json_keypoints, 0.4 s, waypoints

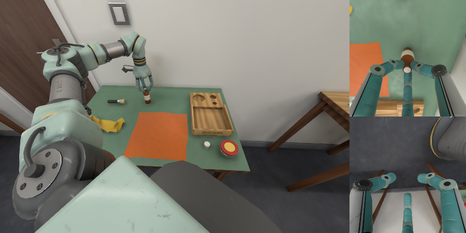R 412 -410 179, 0 0 -100, 0 100 0, 50, tips 0 -36 146, 27 16 146, -27 16 146. L 467 550 100, 0 0 -100, 44 90 0, 13, tips 0 15 146, 15 -8 146, -11 -6 146. Base. Head 37 47. Camera 88 49 520, 54 41 -73, 60 -80 0
{"right": {"points": [412.5, -409.6, 299.4, 412.3, -444.4, 179.4, 412.3, -374.8, 179.5], "thumb": [0.0, -35.5, 146.1], "index": [27.2, 15.7, 145.7], "middle": [-27.2, 15.7, 145.7]}, "left": {"points": [467.3, 549.4, 220.3, 474.7, 564.8, 100.3, 460.0, 534.7, 100.2], "thumb": [0.0, 14.8, 145.8], "index": [14.5, -7.7, 145.9], "middle": [-11.5, -6.3, 146.2]}, "base": [0.0, 0.0, 0.000], "head": [0.649, 0.821]}

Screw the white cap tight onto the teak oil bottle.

{"right": {"points": [412.5, -409.6, 299.4, 412.3, -447.5, 179.4, 412.3, -371.7, 179.4], "thumb": [0.0, -36.4, 147.1], "index": [31.0, 17.7, 146.3], "middle": [-31.0, 17.7, 146.3]}, "left": {"points": [465.2, 540.4, 252.7, 470.2, 548.9, 132.7, 461.4, 530.9, 132.7], "thumb": [0.0, 4.5, 140.7], "index": [1.0, -0.3, 138.4], "middle": [2.5, 1.4, 137.9]}, "base": [0.0, -0.2, 0.000]}
